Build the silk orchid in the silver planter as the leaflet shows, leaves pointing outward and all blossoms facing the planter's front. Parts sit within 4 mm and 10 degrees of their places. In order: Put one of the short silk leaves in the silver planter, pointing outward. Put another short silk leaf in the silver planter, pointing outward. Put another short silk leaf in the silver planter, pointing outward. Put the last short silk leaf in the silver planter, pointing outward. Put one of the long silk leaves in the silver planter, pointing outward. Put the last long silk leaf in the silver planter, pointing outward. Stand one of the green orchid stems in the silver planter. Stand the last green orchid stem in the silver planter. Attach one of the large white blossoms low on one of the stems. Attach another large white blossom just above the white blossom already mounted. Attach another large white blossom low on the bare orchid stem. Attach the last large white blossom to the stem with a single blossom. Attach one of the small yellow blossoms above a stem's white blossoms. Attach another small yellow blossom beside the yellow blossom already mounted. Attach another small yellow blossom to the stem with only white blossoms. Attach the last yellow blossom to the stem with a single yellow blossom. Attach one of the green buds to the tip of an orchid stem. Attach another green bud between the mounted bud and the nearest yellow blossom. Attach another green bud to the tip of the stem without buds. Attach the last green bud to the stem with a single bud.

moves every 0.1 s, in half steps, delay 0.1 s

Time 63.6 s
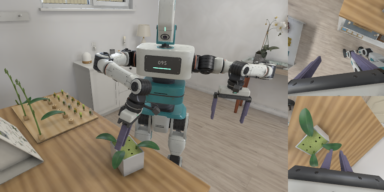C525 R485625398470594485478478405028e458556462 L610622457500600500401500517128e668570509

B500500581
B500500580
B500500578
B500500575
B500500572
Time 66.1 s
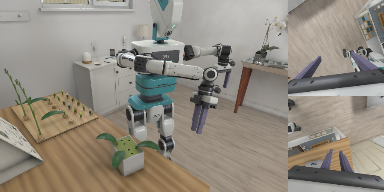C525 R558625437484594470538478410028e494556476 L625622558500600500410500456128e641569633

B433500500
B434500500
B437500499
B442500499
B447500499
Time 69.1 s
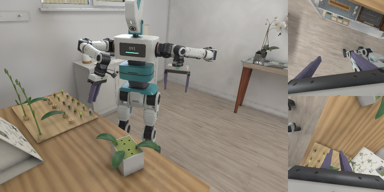C525 R418624500468594490464478409028e397556571 L550622540500600500405500531128e613569577

L502500501 B500500483
R503500500
hold
hold
hold
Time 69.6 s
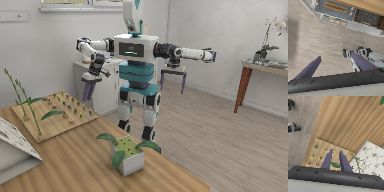C525 R413624503467594491461478411028e396556573 L547622538500600500406500535128e611569573

L500500500
hold
hold
R481502505
R459506511500502500500
R435510518500506497500
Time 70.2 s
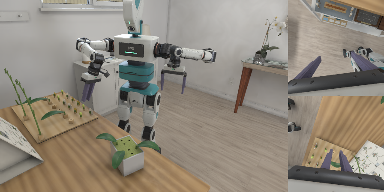C525 R408625504467594491460478411028e392556575 L547622538500600500406500535128e611569573

R419512523496510495500
R401516530495520491500
R390518534493530487500
R385518535488540483500
R384518537483546482500
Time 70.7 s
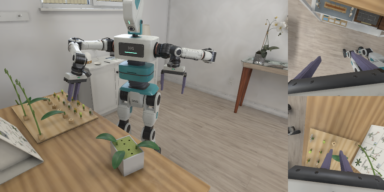C525 R381629512475596491439477424028e372559588 L547622538500600500406500535128e611570574

R385518538482550484500
R385518538481552485500
R387518539477552487500
R384516542476552489500
R385518545475552490500
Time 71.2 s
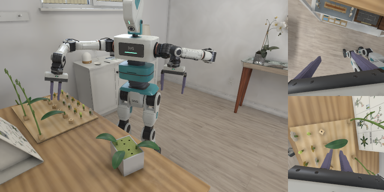C525 R349634523483597482408478467028e356564610 L547622538500600500406500535128e611570574

R385518545474552495500e468510584
R387518549474554498500
R387516552472554501500
R386518556470556502500
R385518561471556505500
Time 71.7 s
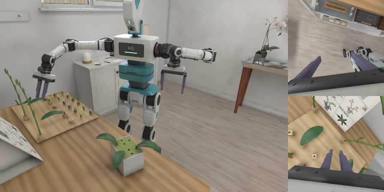C525 R318639536472591468405479523028e349568631 L547622538500600500406500535128e611570573

R387520565471558511500
R389520569472560514500
R391520573472562516500
R393522577471566521500
R400524574476564524500e500512503
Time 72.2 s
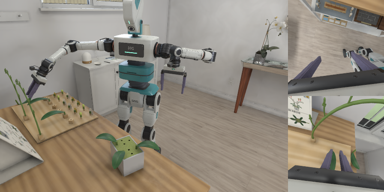C525 R287645556442576470438483576028e348572644 L547622538500600500406500535128e611569573

R409526569480558525500
R428524551485544519500
R448524535493528512500
R466516514497514508500
R482512504
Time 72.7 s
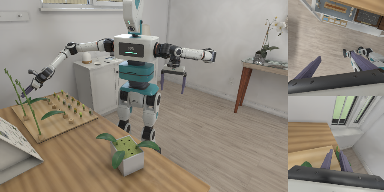C525 R269651568424564486470486594028e349577639 L547622538500600500406500535128e611570573

hold
hold
hold
R488508499502500501500
R477520497
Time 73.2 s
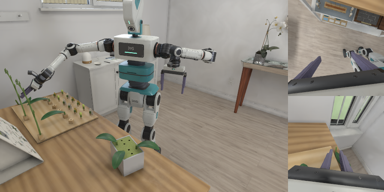C525 R267652568424563486471485594028e349577638 L547622538500600500406500535128e611570573

R467530497503496500500
R460534497504494501500
R458536495503496502500
R462532494
R471522495500498500500
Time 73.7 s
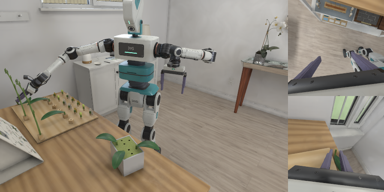C525 R257661566424563486468483593028e352584627 L547622538500600500406500535128e611570573

R482514497
R491506498
hold
hold
R500500500500500500472
R500500500
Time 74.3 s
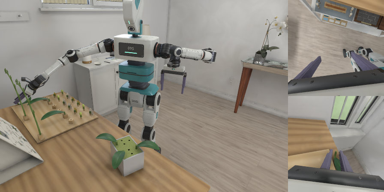C525 R254663566424563485467483593028e353587623 L547622538500600500406500535128e611570573

hold
hold
hold
hold
hold
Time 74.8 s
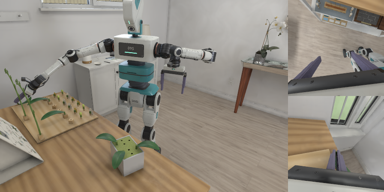C525 R254663566424563485467483593006e353587623 L547622538500600500406500535128e611570573

hold
R500480500
R503458500
R511440496499496494500
R526432490497492485500
R559432480491484465500
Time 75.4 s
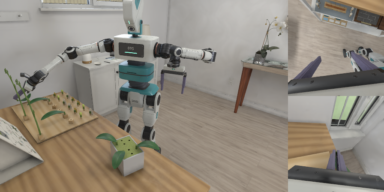C525 R257652565427566482464486592006e350579631 L547622538500600500406500535128e611570573

R593436468487474447500
R621446462486468439500e492460547
R638458462490468437500
R645470465495468441500
R649480471498470443500
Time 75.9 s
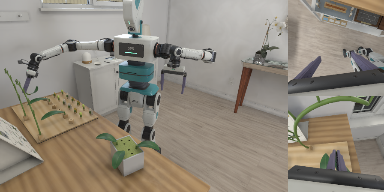C525 R289638556476590462442518580006e348570643 L547622538500600500406500535128e611570573

R650490479500472447500
R651496485503474450500
R650502492507476452500
R650506495508476453500
R648510498510476455500e502506481
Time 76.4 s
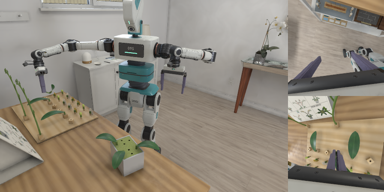C525 R329637553526590466439542567006e348571641 L547622538500600500406500535128e611570573

R646514501511478456500e501508473
R643516504512480461500
R639520506510484467500
R622520506507490478500
R603518504505494486500
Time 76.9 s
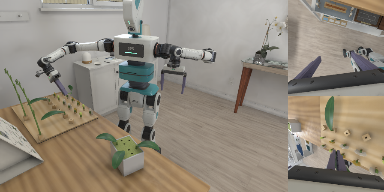C525 R367641554557580481443555561006e349574638 L547622538500600500406500535128e611570573

R578514504503496492500
R550510503
R524506501
hold
hold
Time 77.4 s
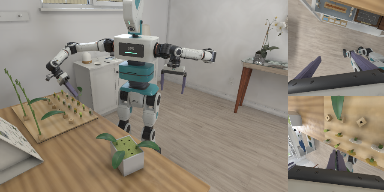C525 R379644555560578483444556561006e349575639 L547622538500600500406500535128e611570573

R500500500
B501500501
B505500508
B513500520
B522501535
R501502496 B530501548
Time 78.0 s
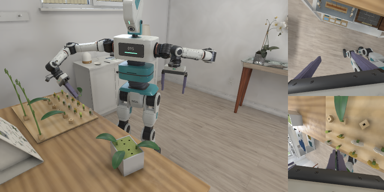C525 R381643547561578485442556559006e347575626 L549622537500600500405500531128e613570576

L501502498 B537502558
R501500498 B542502565
R501500498 L503500500 B545503570
B546503573
B545503571
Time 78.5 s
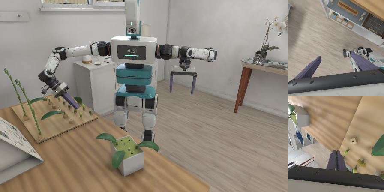C525 R400644503562578501429556543006e348575569 L566622533500600500400500508128e618570587

B542503566
B537502558
L499500502 B531502548
B523501536
L499500502 B514500522
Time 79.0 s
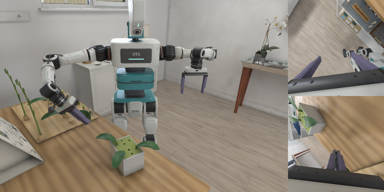C525 R426644467560578515421556527006e360575523 L582622533500600500401500485128e620570597

R498498503 B505500509
L497498500
hold
hold
R498502499
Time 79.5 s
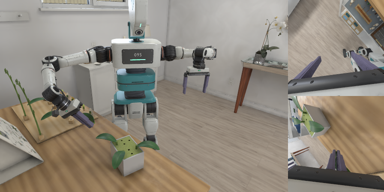C525 R430643464560578516421556525006e361575521 L583622534500600500402500483128e621570597

hold
hold
R501502498
R503514490500500497500
R506528479499498492500
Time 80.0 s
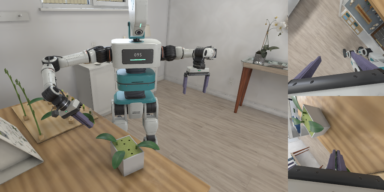C525 R430644463560578516421556525006e361576520 L583622534500600500402500483128e621570597

R513544467499496484500
R516552462500494477500
R514550468499494479500
R510542477498496483500
R504530488499498489500
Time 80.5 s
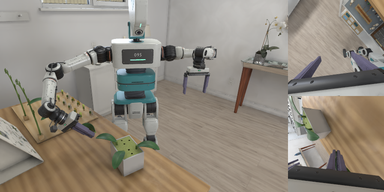C525 R433656455572567519430569521006e371586511 L583622534500600500402500483128e621570597

R502518494
hold
hold
hold
hold
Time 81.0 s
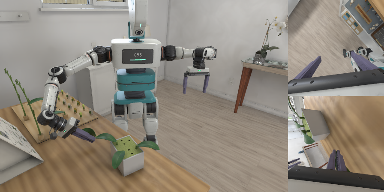C525 R433660454574564519433571520006e373588510 L583622534500600500402500483128e621570597

hold
R499500502
hold
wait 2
R500514500
R500526500
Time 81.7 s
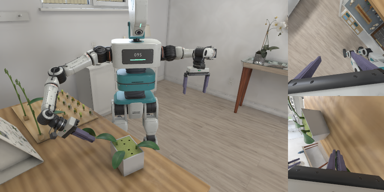C525 R433661454574565519433571520006e373588510 L583622534500600500402500483128e621570597

R503530500
R501528498
R500522500
R500512500
R500504500
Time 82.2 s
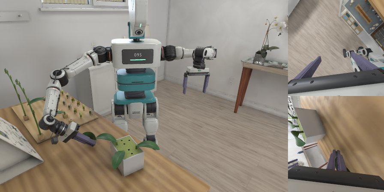C525 R433667454574564519433571520006e376592509 L583622534500600500402500483128e621570597

R500502500
hold
hold
R500500500500500500512
hold
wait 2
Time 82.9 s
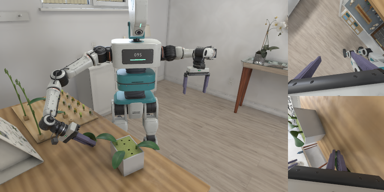C525 R433667454574565519433571520018e376592509 L583622534500600500402500483128e621570597

R498498499
R485486496
R474476495499496502500
R473474499497484508500
R478476509493470515509
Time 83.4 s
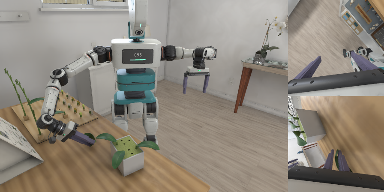C525 R430664453573566521431570518018e376589508 L583622534500600500402500483128e621570597

R484478518487454523500
R489478524481438528500
R491476528475430529500
R492474530471428528500
R493476525467430523500e489458501
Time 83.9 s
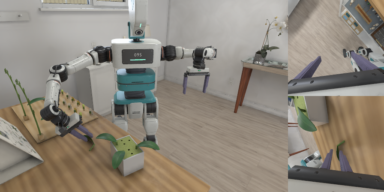C525 R426657459539584537421551467027e377579504 L583622534500600500402500483128e621570597

R495480519469434517500e488464506
R499488514474446510500e488474506
R500496510480460507500
R500500507488476503500
R502502504494488501500
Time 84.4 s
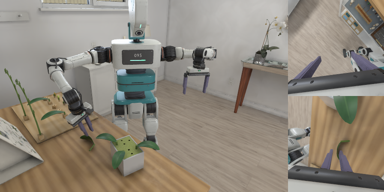C525 R425654463511596526445527421027e374573505 L583622534500600500402500483128e621570597

hold
hold
R500500500
hold
R500502500
R497516500498504499500
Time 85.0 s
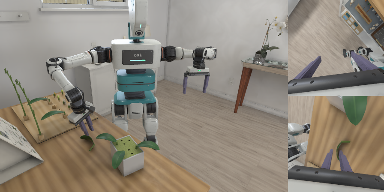C525 R425654464510596525447526419027e374573506 L583622534500600500402500483128e621570597

R496532499498508499500
R496546502500510500500
R501554506500508500500
R504544508
R502528507500502500500
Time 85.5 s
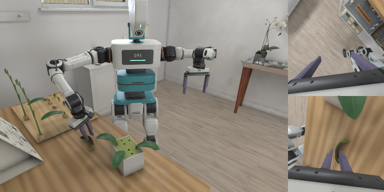C525 R425665465512596524442526423027e374578506 L583622534500600500402500483128e621570597

R502514504
hold
hold
R500498500498500499473
hold
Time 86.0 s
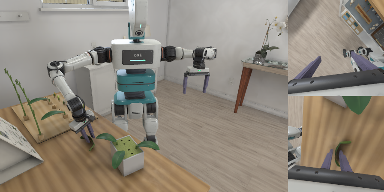C525 R425668465512596524442526423027e374578506 L583622534500600500402500483128e621570597

hold
hold
hold
hold
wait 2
R500482500
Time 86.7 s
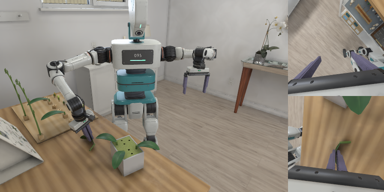C525 R425667465513597523442526423007e374578506 L583622534500600500402500483128e621570597

R503460500503502500500
R514440498509510495500
R530430500520522490500
R554424496533538480500
R575424495540552471500
